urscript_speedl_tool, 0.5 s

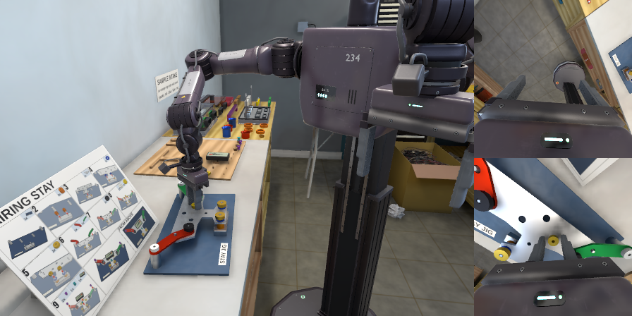R -143 511 852, 0 100 -1, -63 1 77, 31. L 226 193 375, 0 100 0, -67 0 74, 110. Base. Camera 1441, -1 39 92, 100 2 0

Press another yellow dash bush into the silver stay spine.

speedl(in_tool([-0.035, 0.038, -0.081, -0.03, -0.02, -0.02]), a=5) # right
rq_move(175) # right
speedl(in_tool([0.001, -0.001, 0.000, 0.00, 0.00, 0.00]), a=5) # left
rq_move(0) # left
set_base([0.000, 0.000, 0.000])
